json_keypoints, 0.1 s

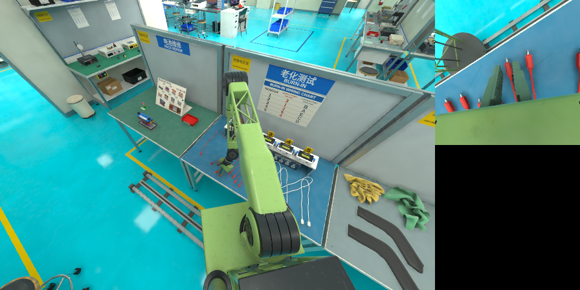R 533 71 20, -25 43 -87, 87 49 0, 21. Base. Head -10 52. Camera 14 182 1088, 61 -11 -79, -17 -99 0
{"arm": {"points": [562.7, 18.8, 123.9, 515.5, 60.8, 19.9, 550.8, 80.9, 19.9]}, "base": [0.0, 0.0, 0.000], "head": [-0.173, 0.907]}

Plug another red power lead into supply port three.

{"arm": {"points": [562.1, 18.8, 115.6, 515.0, 60.8, 11.5, 550.3, 80.9, 11.5]}}
